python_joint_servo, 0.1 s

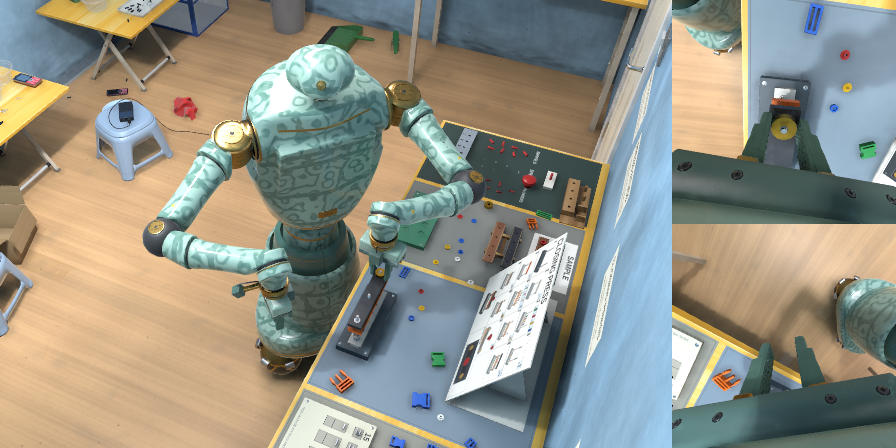R joints 83 54 -72 108 119 -118 2, 492 -267 118, 0 0 -100, -100 -1 0, 27. L joints 85 17 -75 103 122 -129 -104, 457 30 128, 0 0 -100, 80 60 0, 30. Torso joints 245. Base. Camera 1425 -498 1479, -63 26 -73, 38 93 1
right.servo_j([1.448, 0.935, -1.261, 1.891, 2.084, -2.055, 0.029])
right.gripper.move(0.027)
left.servo_j([1.480, 0.295, -1.311, 1.794, 2.133, -2.254, -1.820])
left.gripper.move(0.030)
torso.move(0.245)
base.move(0.000, 0.000, 0.000)

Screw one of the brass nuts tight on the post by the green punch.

left.servo_j([1.482, 0.295, -1.310, 1.792, 2.137, -2.257, -1.827])
left.gripper.move(0.042)
